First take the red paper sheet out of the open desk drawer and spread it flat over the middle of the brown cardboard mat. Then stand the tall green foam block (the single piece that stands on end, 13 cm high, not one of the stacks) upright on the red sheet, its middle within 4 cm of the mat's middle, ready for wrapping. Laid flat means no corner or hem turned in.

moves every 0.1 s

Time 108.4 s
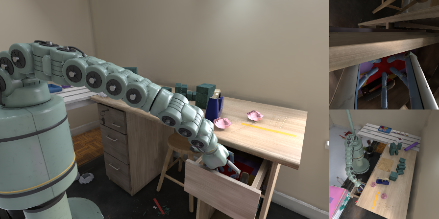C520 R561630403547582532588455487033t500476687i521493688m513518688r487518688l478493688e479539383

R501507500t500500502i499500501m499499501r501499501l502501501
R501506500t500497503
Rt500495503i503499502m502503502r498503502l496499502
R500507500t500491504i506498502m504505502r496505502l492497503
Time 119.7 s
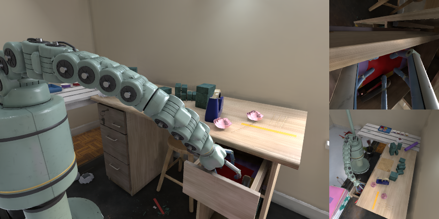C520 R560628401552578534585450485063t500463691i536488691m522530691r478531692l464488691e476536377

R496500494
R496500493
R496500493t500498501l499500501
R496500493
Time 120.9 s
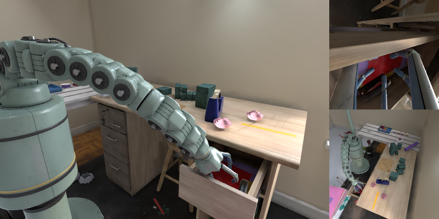C520 R555627395552578534585450485063t500461692i536488691m522530691r478531692l464488692e474533372

hold
R498501496l498499500
hold
Rt500498500
hold
R501500498t500496500i503499500m502503500r499502500l497499500
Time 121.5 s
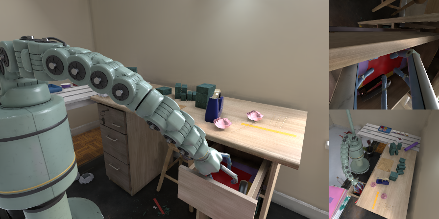C520 R555627394552578534585450485063t500462692i536488691m522530691r478531692l463488691e473533371

R502498499501500499500t500495500
R503496501t500495500l496499500
R504495502500499499500t500495500i503499500m502503500r498503500l495498500
R504495502500498500500t500498500i503499500m502503500r498503500l497499500
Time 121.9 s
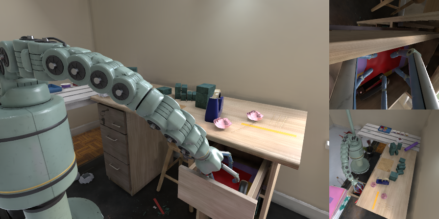C520 R556626395552578535585449486071t500456692i539487691m524533691r476533692l459487691e473532371

R503497501t500497500i505498500m503504500r497505500l497499500
R501499501500499501500
R501499500t500496500i505498500m503504500r497504500l496499500
R502498501499499500500t500498500i503499500l498499500
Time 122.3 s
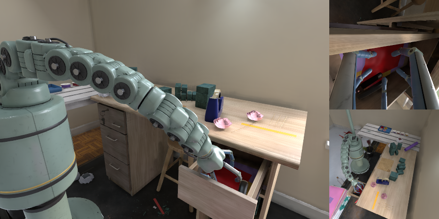C520 R556625395551578536586450487081t500453691i544486691m527537691r473538692l456486691e474532372

R502498500499498500500t500495500i505498500m503505500r497505500l495498500
R502498499t500498500i502499500m501502500r498502500l498499500
R502498498500499501500t500494500i506498500m503505500r497505500l494498500
Rt500498500i503499500m501502500r499502500l497499500
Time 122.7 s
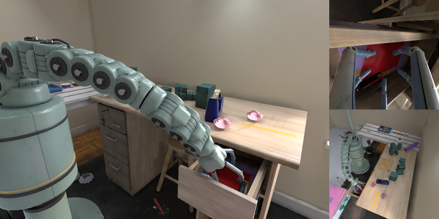C520 R557624395550579536586450489090t500448691i549484691m530541691r470541692l452484691e475532372

R501499501t500494500i506498500m504505500r496505500l494498500
R501499501t500498500i502499500m502502500r499502500l498499500
Rt500494500i506498500m504506500r496506500l494498500
Rt500498500i502499500m501502500r499502500l498499500
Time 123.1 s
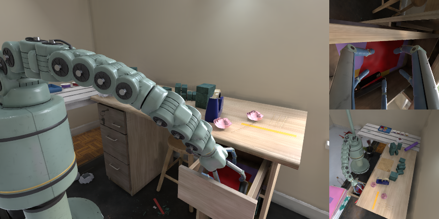C520 R558624395549579536586451490101t500443692i554483691m533546691r467546692l446483691e475532372

R501500500t500493500i507498500m504505500r496506500l493498500
Rt500498500i502499500m501502500r499502500l498499500
R501500501t500493500i507498500m504506500r496506500l493498500
R501499501
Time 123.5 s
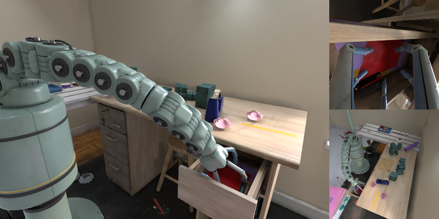C520 R558624395549579536586451490111t500438692i559481692m536550691r464550692l441481691e476533372

hold
hold
hold
R500503500
R500507500
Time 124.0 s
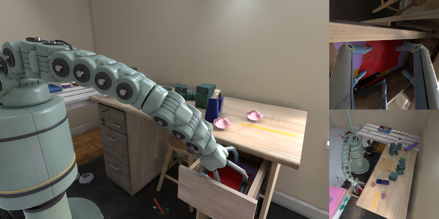C520 R558624395549579536586451490120t500434692i563480691m539553691r461553692l437480691e476533373

R501509500
R500510500
R500508501
R501507501l497499501
